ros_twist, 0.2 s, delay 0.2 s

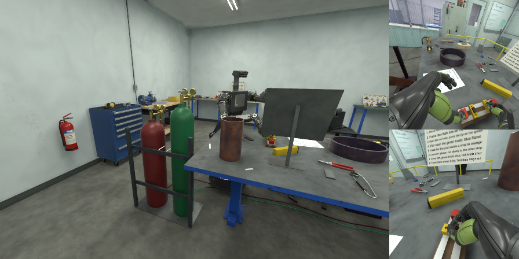R 698 -251 962, 59 35 -72, 55 -83 5, 1, tips 16 35 124, 16 57 125, 7 45 63, -10 43 56, -22 42 51. L 573 -62 1138, 39 -59 -71, -83 -55 1, 63, tips 15 -8 124, 24 -85 126, 6 -86 125, -10 -40 66, -22 -39 60. Base. Camera 1421 -1468 1402, -81 52 -29, 54 84 1

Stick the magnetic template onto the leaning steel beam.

right_twist: {linear: {x: -0.001, y: 0.000, z: -0.007}, angular: {x: 0.00, y: 0.00, z: 0.00}}
right_gripper: {position: 0.000}
right_thumb: {thumb_x: 0.000, thumb_y: 0.000, thumb_z: 0.000}
right_index: {index_x: 0.000, index_y: 0.000, index_z: 0.000}
right_middle: {middle_x: 0.000, middle_y: 0.000, middle_z: 0.000}
right_ring: {ring_x: 0.000, ring_y: 0.000, ring_z: 0.000}
right_little: {little_x: 0.000, little_y: 0.000, little_z: 0.000}
left_twist: {linear: {x: 0.000, y: 0.000, z: 0.000}, angular: {x: 0.00, y: 0.00, z: 0.00}}
left_gripper: {position: 0.063}
left_thumb: {thumb_x: 0.000, thumb_y: 0.000, thumb_z: 0.000}
left_index: {index_x: 0.000, index_y: 0.000, index_z: 0.000}
left_middle: {middle_x: 0.000, middle_y: 0.000, middle_z: 0.000}
left_ring: {ring_x: 0.000, ring_y: 0.000, ring_z: 0.000}
left_little: {little_x: 0.000, little_y: 0.000, little_z: 0.000}
cmd_vel: {linear: {x: 0.000, y: 0.000}, angular: {z: 0.00}}
